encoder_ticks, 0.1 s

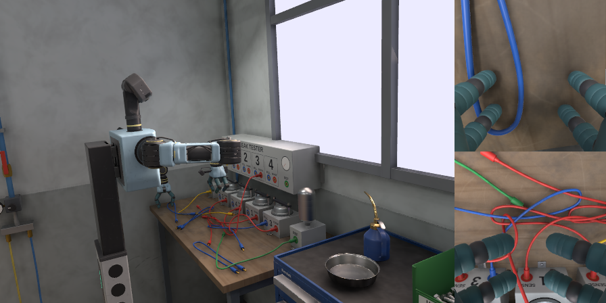R joints 87 28 -94 109 86 -86 -8, 399 -42 201, -1 0 -100, 1 100 0, 23, tips 18 -20 109, 19 20 109, -19 20 109, -19 -20 109. L joints 51 96 -97 100 85 -44 -7, 285 518 21, 0 0 -100, -97 23 0, 66, tips 19 42 132, 19 -39 132, -19 -37 132, -19 36 131. Torso joints 825. Base. Camera -234 -1498 674, 42 89 -17, 89 -44 -7
3039,2363,976,3286,3029,1072,1953,23,18,-20,109,19,20,109,-19,20,109,-19,-20,109,2627,3139,950,3187,3015,1544,1970,66,19,42,132,19,-39,132,-19,-37,132,-19,36,131,825,0,0,2048

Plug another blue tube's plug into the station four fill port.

3039,2363,976,3285,3028,1072,1953,23,18,-20,109,19,20,109,-19,19,109,-19,-20,109,2632,3138,959,3188,3017,1529,1970,76,19,46,131,19,-46,131,-19,-46,131,-19,46,131,825,0,0,2048
